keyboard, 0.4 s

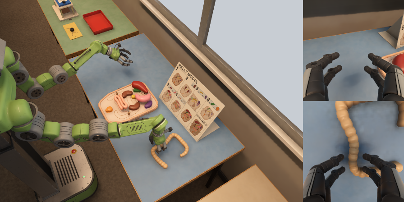R 32 1283 650, -1 100 0, 50 0 -87, 45, tips 18 -31 147, 18 30 146, -18 30 147, -18 -30 147. L -167 1178 1285, 79 59 16, 19 0 -98, 70, tips 18 43 147, 18 -43 147, -18 -38 147, -18 36 147. Base. Camera 1316, 0 79 61, 100 0 0

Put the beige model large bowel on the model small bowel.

R> f13 L> x1
